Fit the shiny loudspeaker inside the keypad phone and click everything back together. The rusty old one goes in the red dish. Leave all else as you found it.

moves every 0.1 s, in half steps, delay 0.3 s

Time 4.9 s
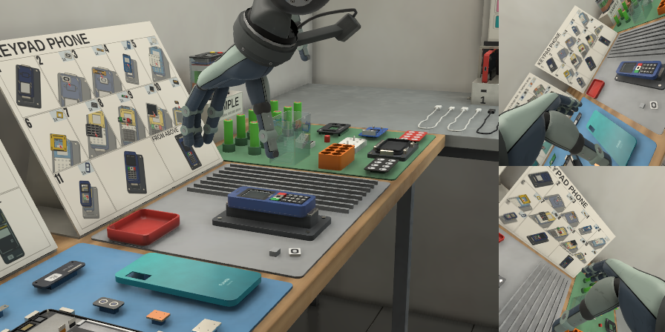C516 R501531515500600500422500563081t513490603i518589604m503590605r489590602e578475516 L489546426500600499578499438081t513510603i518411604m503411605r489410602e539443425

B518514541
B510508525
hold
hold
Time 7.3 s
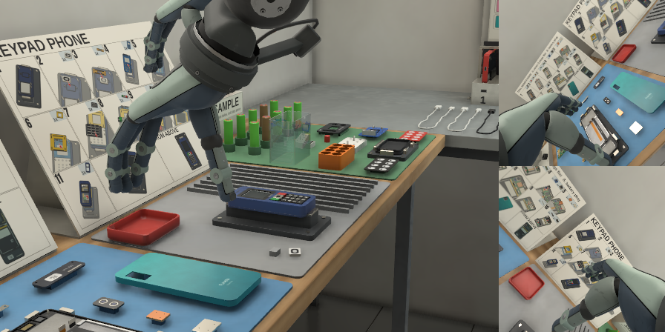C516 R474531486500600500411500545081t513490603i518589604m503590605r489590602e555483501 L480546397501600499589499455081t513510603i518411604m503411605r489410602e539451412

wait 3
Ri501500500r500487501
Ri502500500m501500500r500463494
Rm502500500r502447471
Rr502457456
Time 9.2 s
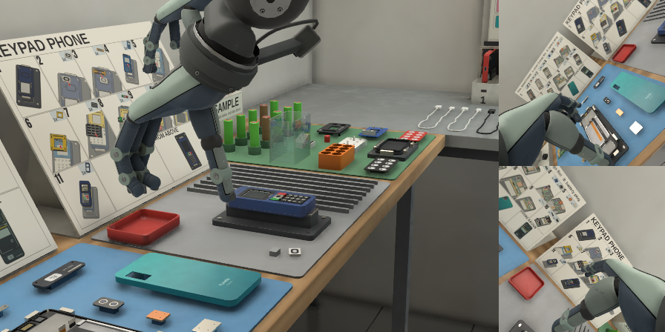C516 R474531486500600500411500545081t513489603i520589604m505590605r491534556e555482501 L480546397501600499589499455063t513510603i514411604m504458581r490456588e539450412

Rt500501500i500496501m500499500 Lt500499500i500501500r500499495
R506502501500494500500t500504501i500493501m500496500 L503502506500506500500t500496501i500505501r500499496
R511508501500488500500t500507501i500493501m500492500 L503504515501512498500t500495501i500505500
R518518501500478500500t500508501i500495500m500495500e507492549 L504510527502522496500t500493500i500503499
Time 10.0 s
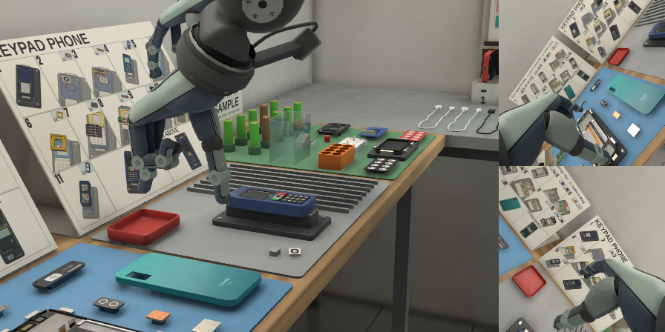C516 R476534486500600501406500534072t513497604i520581605m505583605r491534556e557481511 L480548401503600500583498445049t513504604i513420606m505464562r492466555e537452411

R526530498498464499500t500501500m500499500e511512556 L502520542502536492500t500495494i500504494
R527530501498464499500t500496499i500502499m500499500 L504520543502536492500t500495493i500504494
R525530500499464502500m500499500 L503518545503536495500t500495493i500504494
R525530500499464502500 L503518545503536495500t500495495i500504494
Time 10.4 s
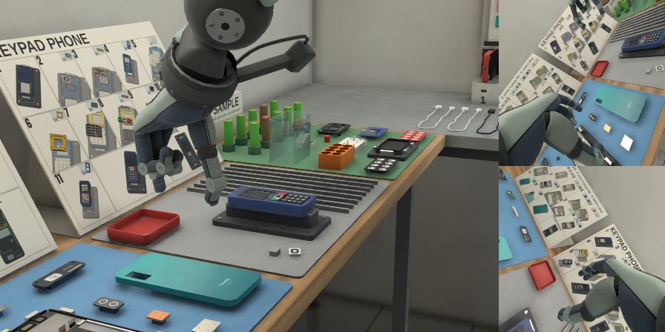C516 R481541486500600501400500509063t513503605i520577606m505579605r491534555e560481523 L480552410507600500566495425041t513497598i513424600m505464562r492466555e531456410

R526528498500464500500t500499500 L504518543503536495500t500495498i500504496
R526528498500464500500 L504518543501536494500t500495499i500505497
R525530500500464500500 L504518543502536492500t500495500i500505499
R525530500500464500500 L503520545504534493500t500495500
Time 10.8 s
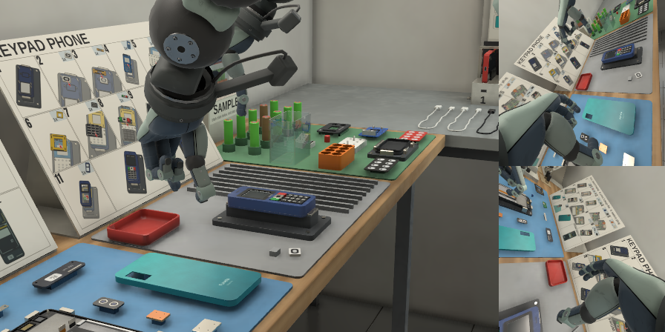C516 R486547486499600500402499482065t513501604i520579605m505579605r491534555e562484533 L480556420512599499543494410032t513491591i513429593m505464562r492466555e525460411

R525530500498464499500 L503520545503534495500i501505500
R525530500498464499500 L504518543501536494500i501505500
R525530500500464500500 L504518543502536492500i501505500
R526530498500464500500e501528519 L504520543504536493500t501499500i501505500
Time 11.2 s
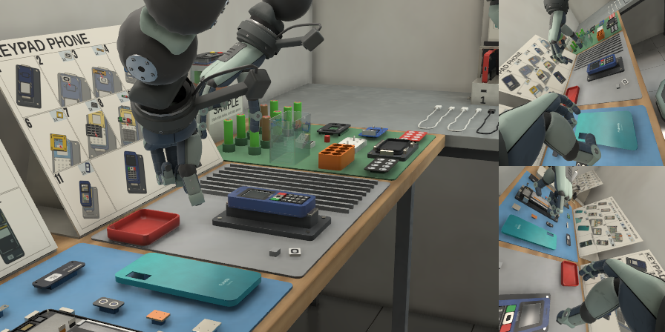C516 R491554485500600500410500456066t513500605i520579605m505579605r491534555e564488540 L481561429517598497518494402024t513485591i513434591m505464562r492466555e518467413

R523528499500464500500 L504520543503536495500i500505500
R526530498500464500500 L504518543503536495500t501498500i500505500
R528530499499466502500 L503518545503534495500t500496499i500505500
R530530498500466500500 L504518543503534495500i500505500
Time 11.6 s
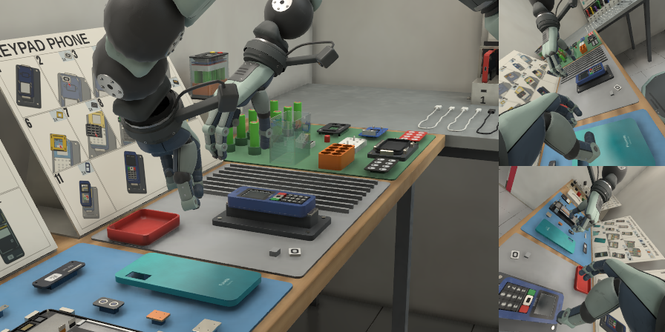C516 R496561485500600500425500434066t513500605i520579605m505579605r491534555e565493544 L481565438521598493491495401019t514483591i514440591m505464562r492466555e512475416

R532530499500466500500 L505518541501534494500t500496500i500505500
R528524499500472500500 L503514531501526494500t501496500i501505500
R521518500500482500500 L504510522502518496500i501505500e484534491
R513508498500490500500 L503504511501510498500t501496500i501505500
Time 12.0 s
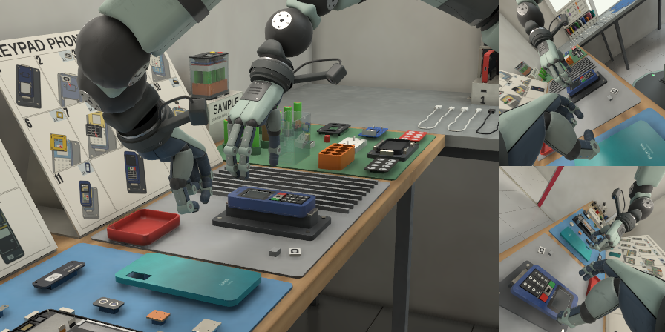C516 R501568485500600500445500417066t513500605i520579605m505579605r491534555e565496547 L481569447523597489465498406012t514480590i515446592m505464562r492466555e507485419

R507502499 L504500505t500496500i500505500
Lt500496500i500505500
Lt500496500i501505500
Lt500497500i501504499
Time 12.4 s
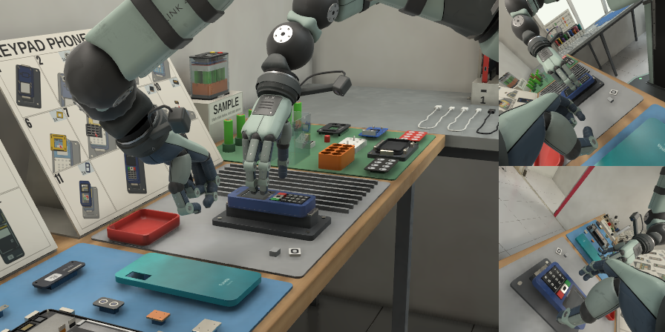C516 R505571484500600500455500410066t513500605i520579605m505579605r491534555e565497547 L481572451524596487454499411005t515475590i516452592m505464562r492466555e505489418

Lt500496500
Lt500496500
Lt500495500
Lt500495500
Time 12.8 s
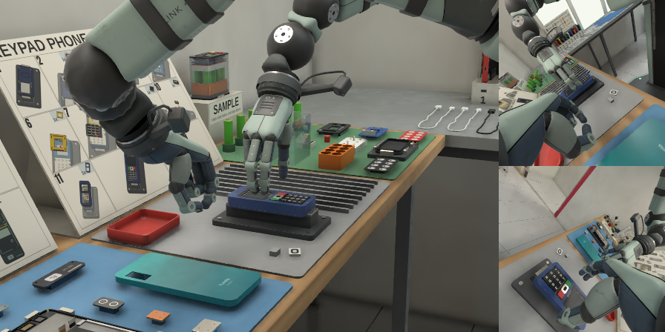C516 R505571484500600500455500411066t513500605i520579605m505579605r491534555e565497547 L481572451524596487455499411000t515471591i516457592m505464562r492466555e505489418

Lt500495500
Lt500498498i500502499
Lt500498498i500503499m500500498r500500498
L504498500m500500497
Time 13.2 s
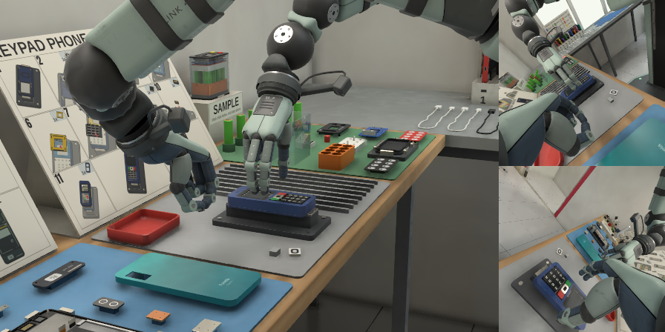C516 R505571484500600500455500411066t513500605i520579605m505579605r491534555e565497547 L481572451524596487455499411000t515467591i516457591m505464562r492466555e505489418

R504498500 L506496501r500500497
Lm500500498
Lm500500498r500500498
Lr500499498
hold
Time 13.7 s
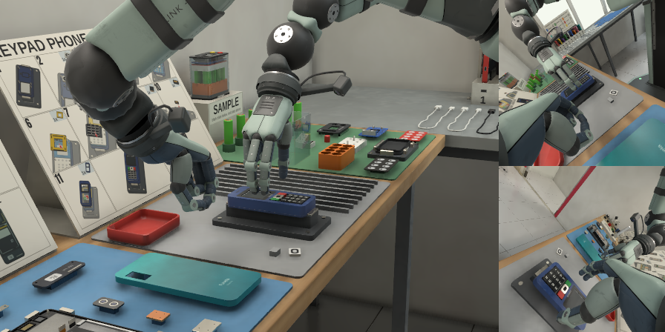C516 R505571484500600500455500411066t513500605i520579605m505579605r491534555e565497547 L481571451524596487455499411000t514467590i516457591m505464559r492466553e505489418

R502504501i500499500
R500516500t500507501i500495501m500496500
R500528500t500501500i500498500m500499500
R500530500t500505500i500496500m500497500 Lt500498499
R503524499t500516499i500492500m500493499r500500498
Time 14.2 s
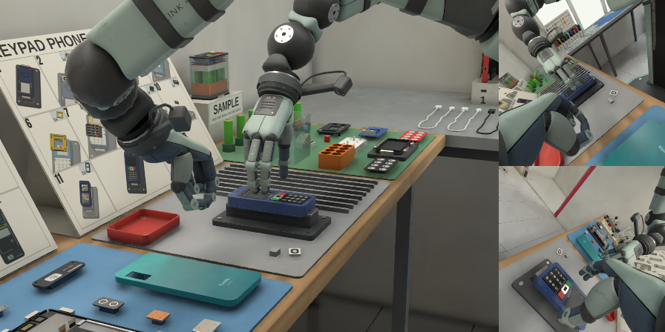C516 R505572484500600500455500411066t513500605i520578605m505579605r491534555e565498547 L481571451524596487455499411000t514467590i516457591m505464558r491465551e505489418

R503512499t500499500i500501500m501500500r500500501
Rm500502500r500500501
Rt500491500i500506500
Rt500502499i500496500m500495500
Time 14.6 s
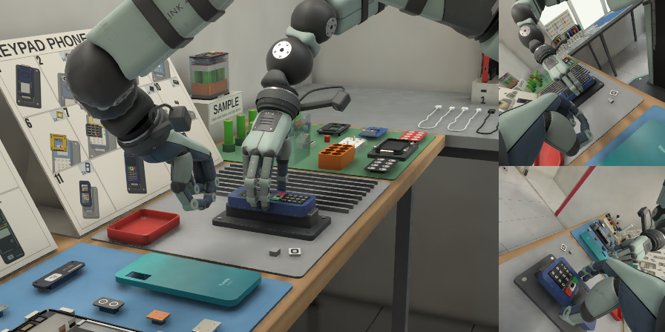C516 R504578484500600500455500411051t513509605i520572605m505573605r491534554e564501547 L481571451524596487455499411000t514467590i516458591m505464558r492465551e505489418

Rt500509499i500491500m500491500
Ri500489500m500489500 Lt501499499
Rt500504500i500496500m500495500
Rt500504500i500499500m500498500
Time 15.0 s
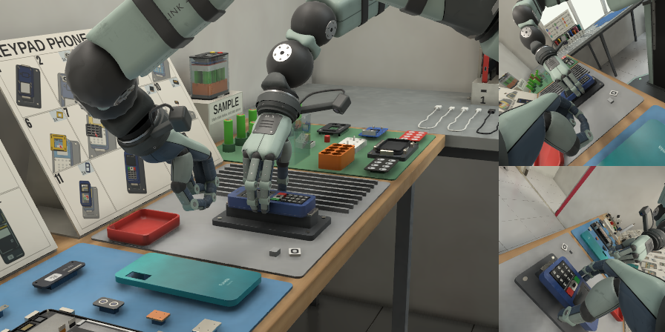C516 R504578484500600500455500411057t513504605i520574606m505574605r491534556e564501547 L481571451524596487455499411000t514467590i516458591m505464558r492465551e505489418

Rt501517498i499493499m500493498r500500498 Lt500498499
Rt502529495i499487499m500488497
Rt502532492i499484498m499485496r500500497
Rt503533492i499483498m499483496
Ri499483497r500500498
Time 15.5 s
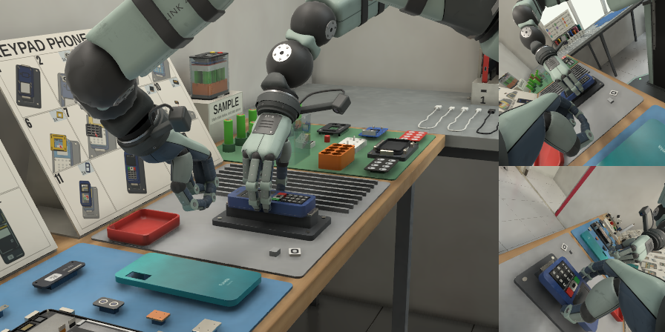C516 R504578484500600500455500411047t513509604i520569605m505569605r491534555e564501547 L481571451524596487455499411000t515467590i516458591m505464558r492465551e505489418

Rr500500498
Rr500500498
hold
Rr500500498
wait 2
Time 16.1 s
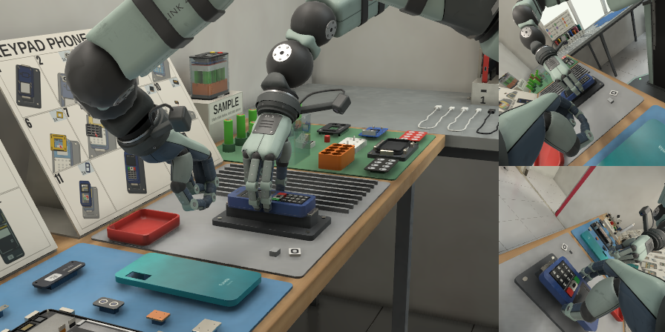C516 R504578484500600500455500411046t513510605i520569605m505569605r491534550e564501547 L481571451524596487455499411000t515467590i516458591m505464558r492465551e505489418

R503496499r500501498
R503492499
R503488499
R503486499 L504498500
R503482499r500501499
R503478499
hold
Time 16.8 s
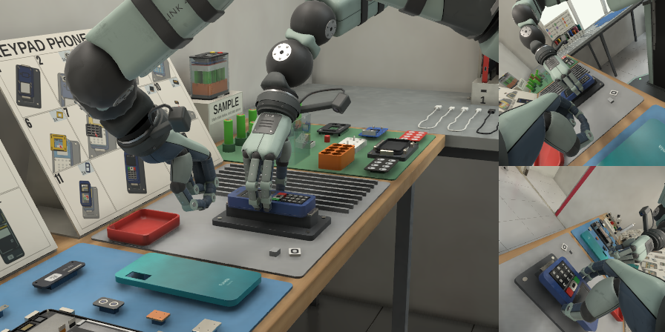C516 R504578484500600500455500411046t513510605i520569605m505569605r491535548e564500546 L481571451524596487455499411000t515467590i516458591m505464558r492465551e505488418

hold
hold
hold
hold
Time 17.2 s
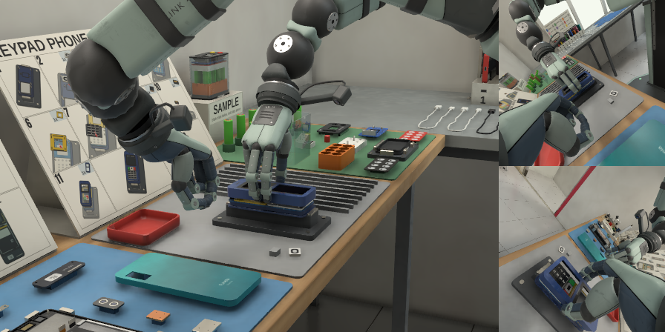C516 R504574484499600500455500411046t513510605i520569605m505569605r491536547e564499547 L482571451524596487455499411000t515467590i516458591m505464558r492465551e505488418

hold
R502490501 Li500501499
R502482501
R502480501e503498504
R503482504
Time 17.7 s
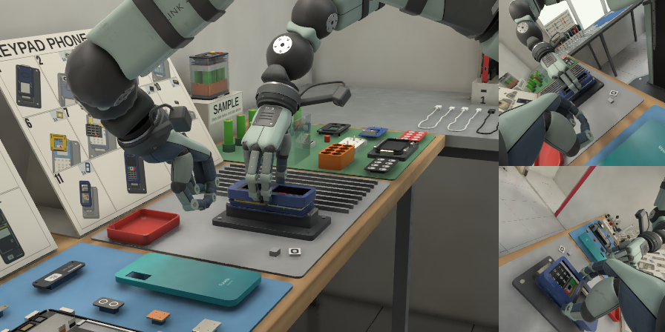C516 R504575484500600500455500411046t513510605i520569605m505569605r491536547e564499547 L481571451524596487455499411000t515467590i516458591m505464558r492465551e505489418

R502488522
R498494545
R497502573
R494506595
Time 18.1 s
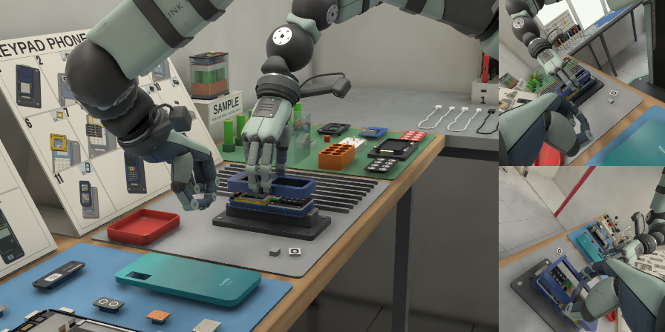C516 R504571485500600500455500411046t513510605i520569605m505569605r491536547e566497548 L481571451524596487455499411000t515467590i516458591m505464558r492465551e505488418

R495508606
R495508609
R495510609
R495512606e512516516
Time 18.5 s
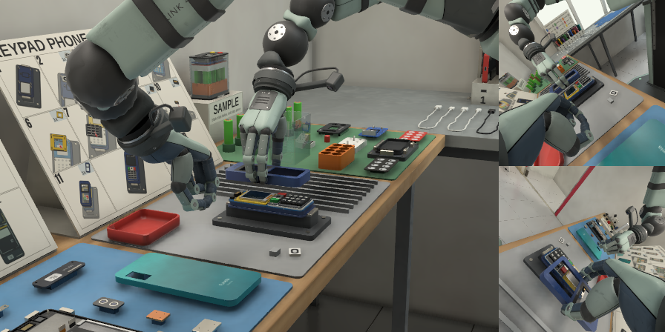C516 R503572501500600500455500411046t513510605i520569605m505569605r491536547e571498554 L481571451524596487455499411000t515467590i516458591m505464558r492465551e505488418

R493518596
R496524582
R497532564
R498536549
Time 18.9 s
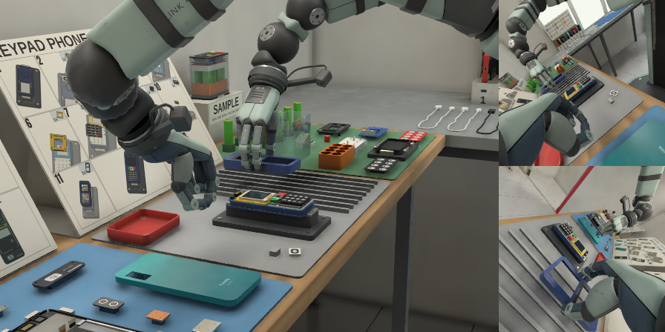C516 R501574524500600500455499411046t513510605i520569605m505569605r491536547e575500558 L481571451524596487455499411000t515467590i516458591m505464558r492465551e505488418

R498530529
R501520512t501525495i499487499m500488497
Rt500509499i500496500m500496499
Rt500499500i500501500m500501500
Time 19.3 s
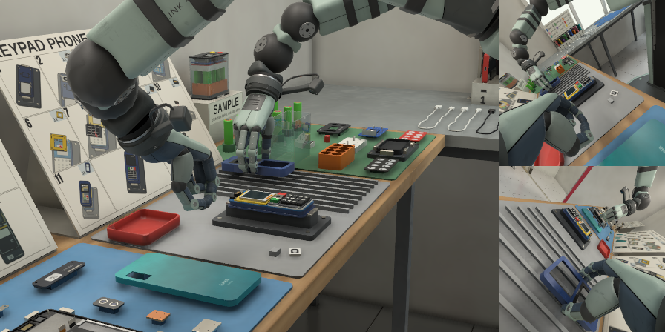C516 R500581538500600500455500411046t513510605i520569605m505569605r491536547e573505558 L481571452524596487455499411000t515467590i516458591m505464558r492465551e505488418

hold
R503500499t500499500i500501500m500501500
Ri500501500
Rt500498500i500503500m500503500
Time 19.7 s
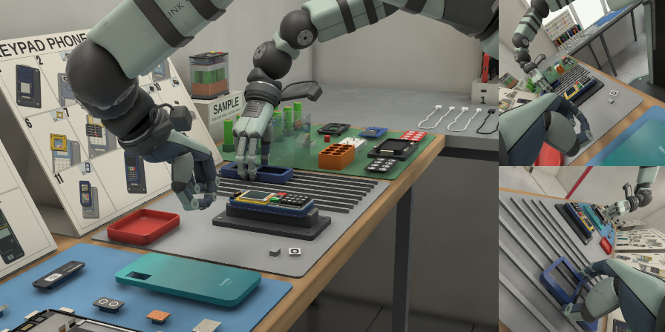C516 R500583538500600500455500411050t513508605i520570605m505570605r491536547e573505557 L481571452524596487455499411000t515467590i516458591m505464558r492465551e505488418

Rt500493500i500506500m500507500r500499502
Ri500506500m500507500r500498505
Rt500496500i500504500r500498506
Rt500500499i500501500m500504500r500499505
R503488499t500501500i500499500m500501500r500500504
R503478499t500501500m500498500 Lt500497499i500502499
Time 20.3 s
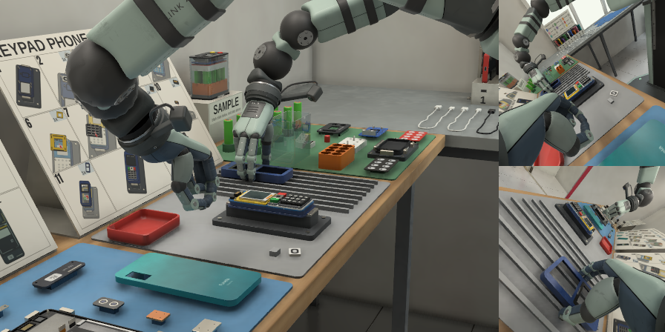C516 R500583538500600500455500411062t513502605i520576606m505576605r491534550e573505558 L481571452524596487455499411000t515467590i516458591m505464558r492465551e505488418

R503474499r500500502
R503478499
R503486499 Lt500498499
hold
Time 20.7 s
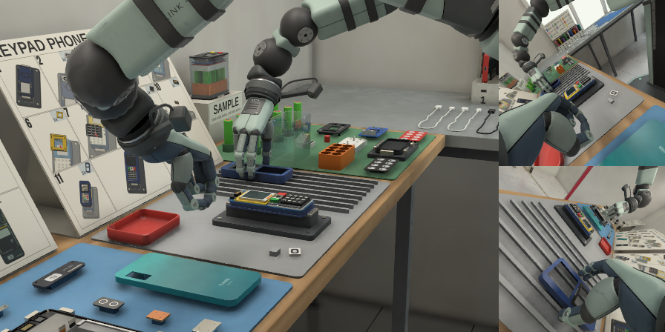C516 R500581538500600500455500411062t513502605i520576605m505577605r491534555e574503558 L481571452524596487455499411000t514467590i516458591m505464558r492465551e505488418

hold
hold
Rm500499500
Rt500497500i498504500m499489497
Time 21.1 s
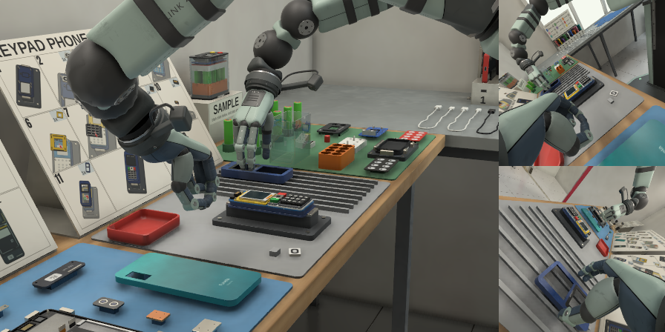C516 R500578538500600500455500411061t513503605i520576605m505576605r491534555e574502558 L481571452524596487455499411000t514467590i516458591m505464558r492465551e505488418

Rt500492500i496509500m499471484
Rt500489499i494511499m500465469 Lt501499499i501501499
Rt500490499i494509498m501472461
Rm501487472
Rt500497499
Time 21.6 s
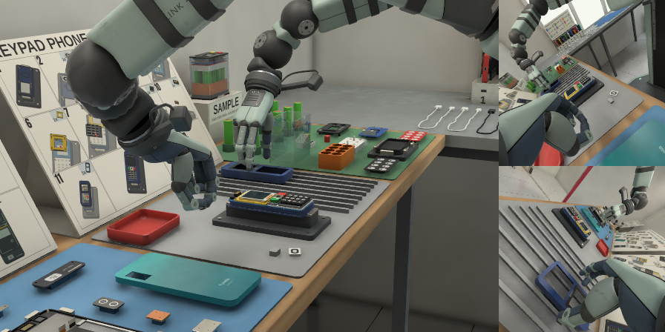C516 R500578538500600500455500411059t512496605i516585605m504549591r491534555e574502558 L481571452524596487455499411000t514467590i516458591m505464558r492465551e505488418

Rm500499496
Lt500498499
R502488496m500500499
R503472490
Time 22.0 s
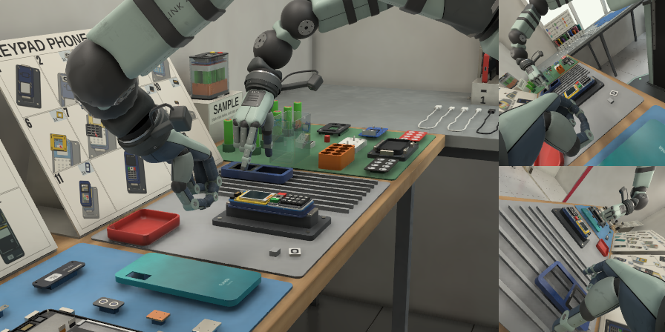C516 R500578538500600500455500411060t513490603i513589604m505536563r491534555e574502558 L481571452524596487455499411000t515467590i517457591m505464558r492465551e505488418

R509466471t500508501i500497501 Li500502499
R516474441499500497500t500511497i500494501
R520486417t500514492i500490499e499494497
R521494402500500496500t500512488i500489494e496502498
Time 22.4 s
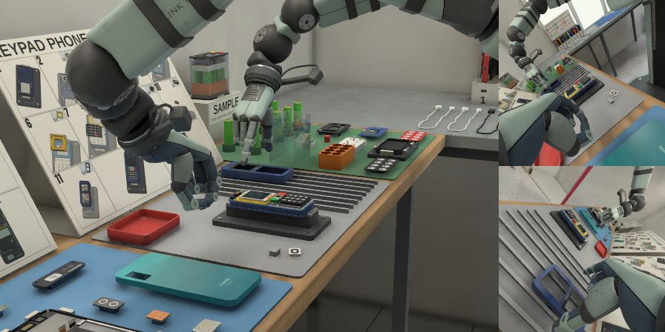C516 R501574536500600500455500411059t512491603i512589604m505536563r491534555e575499558 L481571452524596487455499411000t515467590i517457591m505464558r492465551e505488418

R523498399498500495500t500511489i500490489e489504492
R524500397498500495500t501510493i501491488
R524500397497500496500t500504497i500491492
R523498394497500496500t500503499i500496496
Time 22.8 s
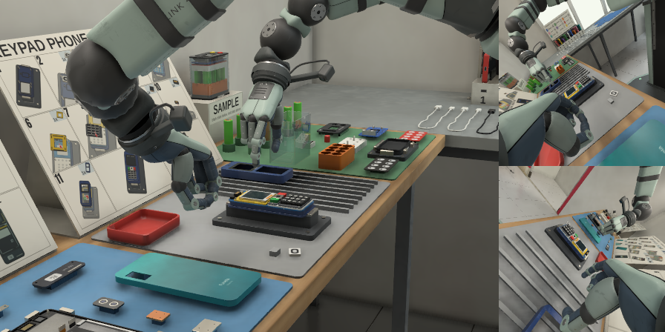C516 R505572516503600499455501411035t513508594i513574600m505536562r491534555e575498557 L481571452524596487455499411000t515467590i517458591m505464558r492465551e505488418

R523500399t500502500i500497499
R523502403500500496500t500502500
R520506417498500495500t500502499i500497499m500500499r500500499
R515508440t500499500i500499500m501500500r501500500
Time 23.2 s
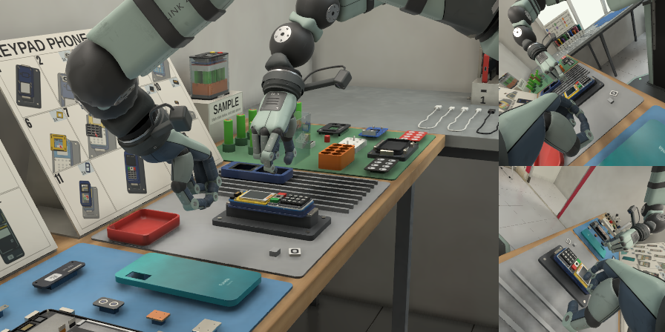C516 R510573494506600498455501411026t513513591i513567591m505536562r491534555e570498553 L481571451524596487455499411000t515467590i517458591m505464558r492465551e505488418

R510506465t500499500i500499500m501500500r501500500e484514487
Rt500501500i500498500m500500498r500500499
Rt500501500i500500501m499500500r499500500
Rt500502500i500497500m499500499
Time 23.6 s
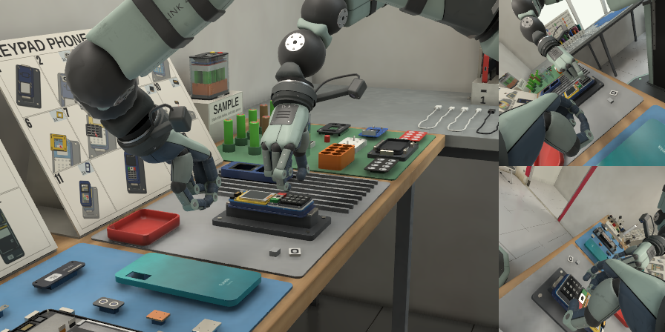C516 R513574480508600498455502411024t513514590i513565591m506536562r492534555e565499548 L481571451524596487455499411000t515467590i517458591m505464558r492465551e505488418

Rt501500500i500499500m500500501r500500501
Ri500499500
Ri500501500
hold
hold
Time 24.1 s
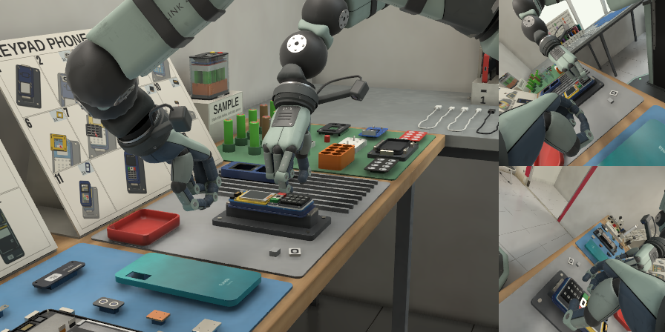C516 R513574480508600498455502411023t514515590i513563592m505537562r492534555e565499548 L481571451524596487455499411000t515467590i517458591m505464558r492465551e505488418

R502512501
R502524501
R502524501501500498500
R502516501
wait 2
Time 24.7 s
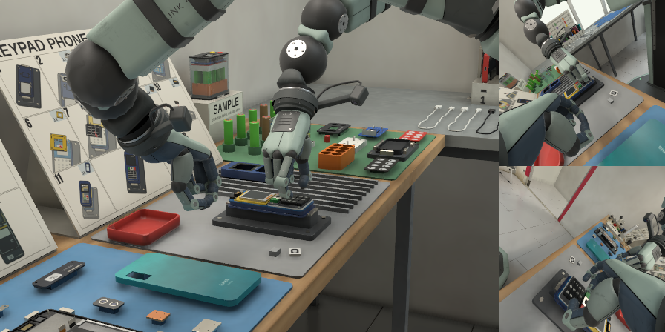C516 R513577480508600498455502411023t514515590i513564592m505537562r492534555e564501547 L481571451524596487455499411000t515467590i517458591m505464558r492465551e505488418

Rt500501500i500498500
Rt500504500i500495500
hold
Rt500504500i501495500
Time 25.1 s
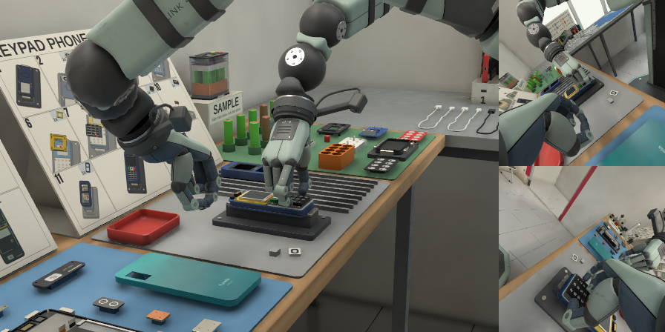C516 R513579480509600498455502411023t514515590i513564591m505537562r492534555e564502547 L481571451524596487455499411000t515467590i517458591m505464558r492465551e505488418

Rt500501500i500501500
Ri501498499
Rt500503499i501496498m500500498r500500498
Rt500502499m500500497
R503500499t500503499i500495499r500500497
Rm500500497
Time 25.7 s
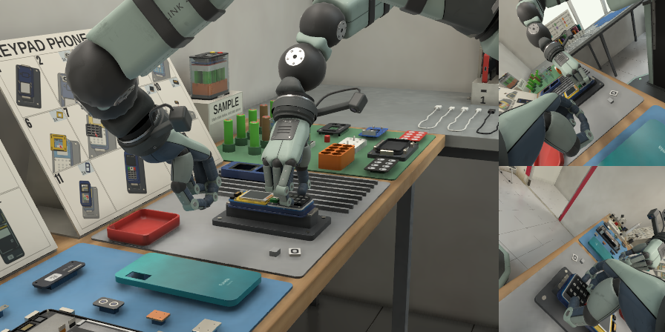C516 R513579480509600498455502411018t514518590i514560591m505537562r492534555e564501547 L481571451524596487455499411000t515467590i517458591m505464558r492465551e505488418

Rm500500497r500500498
Rt500504499i501494499r500500498
R502498501t500505499m500500497r500500498
R504496502
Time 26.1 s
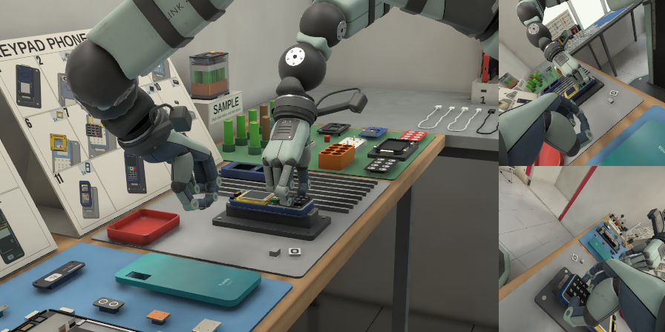C516 R513579480509600498455502411018t514518590i514560591m505537558r492534552e564501547 L481571451524596487455499411000t515467590i517458591m505464558r492465551e505488418

R504492502i501494498m500500498r500500498
R504488502
R502484501m500501498r500501498
R503482504
